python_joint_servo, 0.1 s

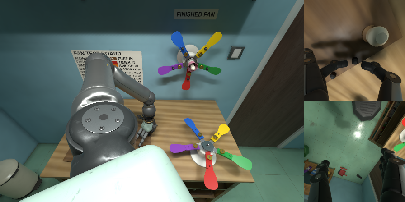R joints -38 143 47 102 -76 37 54, 521 -269 453, 0 0 -100, 0 100 0, 126, tips 0 -75 145, 23 74 147, 0 74 147, -23 74 147. L joints 80 86 -128 100 -44 -7 -63, 294 538 20, -2 -1 -100, 96 29 -3, 29, tips 0 24 129, 23 -100 131, 0 -22 131, -23 -98 133. Torso joints 872. Base. Head 64 42. Camera 91 77 785, 32 66 -67, 90 -44 0
right.servo_j([-0.660, 2.504, 0.826, 1.772, -1.322, 0.653, 0.945])
right.gripper.move(0.126)
right.move_thumb(0.000, -0.075, 0.145)
right.move_index(0.023, 0.074, 0.147)
right.move_middle(0.000, 0.074, 0.147)
right.move_ring(-0.023, 0.074, 0.147)
left.servo_j([1.395, 1.507, -2.229, 1.741, -0.765, -0.123, -1.094])
left.gripper.move(0.029)
left.move_thumb(0.000, 0.024, 0.129)
left.move_index(0.023, -0.100, 0.131)
left.move_middle(0.000, -0.022, 0.131)
left.move_ring(-0.023, -0.098, 0.133)
torso.move(0.872)
base.move(0.000, 0.000, 0.000)
head.move(1.114, 0.739)

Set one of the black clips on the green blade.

left.servo_j([1.381, 1.496, -2.235, 1.730, -0.746, -0.120, -1.094])
left.move_index(0.023, -0.103, 0.128)
left.move_ring(-0.023, -0.103, 0.129)
